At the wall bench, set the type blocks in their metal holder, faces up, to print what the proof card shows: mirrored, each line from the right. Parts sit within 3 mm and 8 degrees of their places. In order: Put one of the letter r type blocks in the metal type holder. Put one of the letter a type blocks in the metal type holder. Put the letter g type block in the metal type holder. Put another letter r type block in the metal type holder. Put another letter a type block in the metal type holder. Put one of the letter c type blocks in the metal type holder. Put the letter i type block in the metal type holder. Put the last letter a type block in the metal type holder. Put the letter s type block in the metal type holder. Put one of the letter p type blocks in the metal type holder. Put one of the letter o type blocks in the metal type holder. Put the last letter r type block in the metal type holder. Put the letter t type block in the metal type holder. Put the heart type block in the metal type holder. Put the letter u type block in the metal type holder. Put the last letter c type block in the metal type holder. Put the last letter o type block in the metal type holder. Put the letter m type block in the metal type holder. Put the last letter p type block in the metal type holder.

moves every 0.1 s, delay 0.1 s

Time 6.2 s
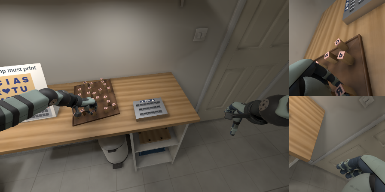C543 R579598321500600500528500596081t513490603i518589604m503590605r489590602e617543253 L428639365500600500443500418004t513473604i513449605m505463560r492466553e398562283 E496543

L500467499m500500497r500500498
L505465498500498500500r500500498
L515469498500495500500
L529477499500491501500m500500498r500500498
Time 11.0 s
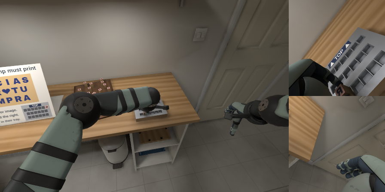C543 R578598321500600500528500596081t513490603i518589604m503590605r489590602e617543253 L501637365500600501522501402010t513477604i513445605m505462553r492464546e461560300 E496543

Lm500502503r500501504
L499496498t500501500i500499500m500503505r500502506
L499490498m500500504r500502505
L499483499m500500504r500501505
L499477499r500500503
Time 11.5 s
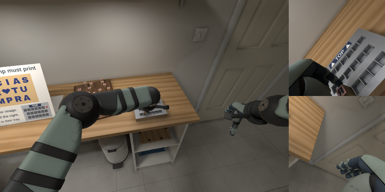C543 R578598321500600500528500596081t513490603i518589604m503590605r489590602e617543253 L501635364500600501522501402010t513477604i513444605m505465558r492466552e461559300 E496543

L494476500m500500502
L485480501500501500500m500500502
L472487504500502500500
L460493507500503500500m500500502e462496502
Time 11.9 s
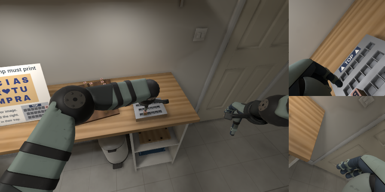C543 R578598321500600500528500596081t513490603i518589604m503590605r489590602e616543254 L498627365500600501521501402011t513478604i513444605m506464560r492467555e458553299 E496543

L449498509500504500500
L441500511499505500500m500499501
L439500511500506500500
L438500511500506500500
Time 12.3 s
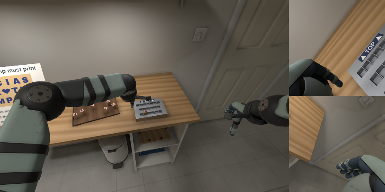C543 R578598321500600500528500596081t513490603i518589604m503590605r489590602e617543253 L479625369500600501516501401011t513478604i513444605m506464562r492466555e440551299 E496543

L438500511500506500500
L438500511500505500500
L438501511500505499500
L438502512500505499500e468512490
